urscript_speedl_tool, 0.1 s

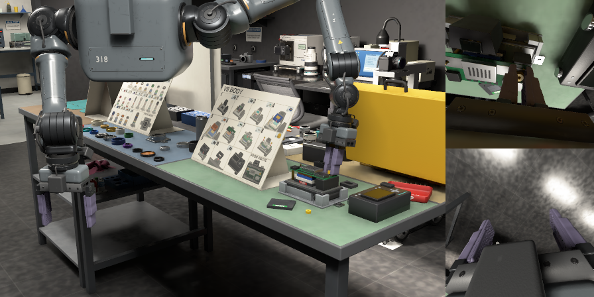R -351 437 1054, 0 100 0, -99 0 15, 94. L 297 424 1353, -15 98 -12, 62 0 -79, 13. Base. Camera 1393, 0 26 97, 100 2 0

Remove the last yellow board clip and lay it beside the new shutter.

speedl(in_tool([0.000, 0.000, 0.000, 0.00, 0.00, 0.00]), a=5) # right
rq_move(0) # right
speedl(in_tool([-0.001, 0.000, -0.007, 0.01, 0.07, 0.03]), a=5) # left
rq_move(255) # left
set_base([0.000, 0.000, 0.00])
